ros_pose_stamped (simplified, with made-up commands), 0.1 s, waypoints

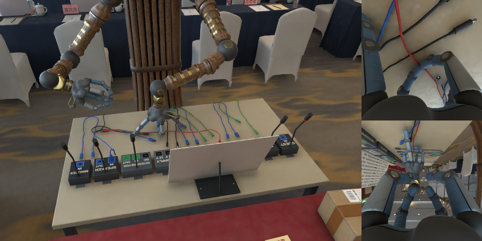R 535 -314 220, -1 88 -48, -71 34 62, 38, tips 0 -29 179, 29 0 179, 0 29 179, -29 0 178. L 586 -65 0, 0 0 -100, 100 9 0, 0, tips 0 9 162, 141 0 162, 0 -9 162, -146 0 157. Base. Camera 1768 -180 965, -79 15 -60, 19 98 0
right_pose: {position: {x: 0.5352, y: -0.3139, z: 0.2197}, orientation: {x: -0.331, y: 0.795, z: 0.471, w: 0.193}}
right_gripper: {position: 0.0382}
right_thumb: {thumb_x: 0.0000, thumb_y: -0.0289, thumb_z: 0.1789}
right_index: {index_x: 0.0288, index_y: -0.0003, index_z: 0.1792}
right_middle: {middle_x: 0.0000, middle_y: 0.0289, middle_z: 0.1788}
right_ring: {ring_x: -0.0292, ring_y: -0.0001, ring_z: 0.1785}
left_pose: {position: {x: 0.5859, y: -0.0645, z: -0.0002}, orientation: {x: 0.676, y: 0.737, z: -0.002, w: 0.001}}
left_gripper: {position: 0.0000}
left_thumb: {thumb_x: 0.0000, thumb_y: 0.0090, thumb_z: 0.1625}
left_index: {index_x: 0.1408, index_y: -0.0005, index_z: 0.1621}
left_middle: {middle_x: -0.0005, middle_y: -0.0094, middle_z: 0.1625}
left_ring: {ring_x: -0.1460, ring_y: 0.0001, ring_z: 0.1572}
base: {forward: 0.0000, left: 0.0000, turn_left: 0.000}

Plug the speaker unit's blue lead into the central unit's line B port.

right_pose: {position: {x: 0.5350, y: -0.3133, z: 0.2202}, orientation: {x: -0.328, y: 0.796, z: 0.471, w: 0.191}}
right_thumb: {thumb_x: 0.0000, thumb_y: -0.0291, thumb_z: 0.1787}
right_index: {index_x: 0.0294, index_y: -0.0001, index_z: 0.1788}
right_middle: {middle_x: 0.0000, middle_y: 0.0293, middle_z: 0.1787}
right_ring: {ring_x: -0.0293, ring_y: -0.0002, ring_z: 0.1784}
left_pose: {position: {x: 0.5859, y: -0.0645, z: -0.0042}, orientation: {x: 0.678, y: 0.735, z: 0.001, w: 0.003}}
left_thumb: {thumb_x: 0.0000, thumb_y: -0.0032, thumb_z: 0.1524}
left_index: {index_x: 0.1348, index_y: 0.0005, index_z: 0.1671}
left_middle: {middle_x: -0.0005, middle_y: 0.0100, middle_z: 0.1463}
left_ring: {ring_x: -0.1370, ring_y: 0.0001, ring_z: 0.1640}
base: {forward: 0.0001, left: 0.0007, turn_left: 0.000}
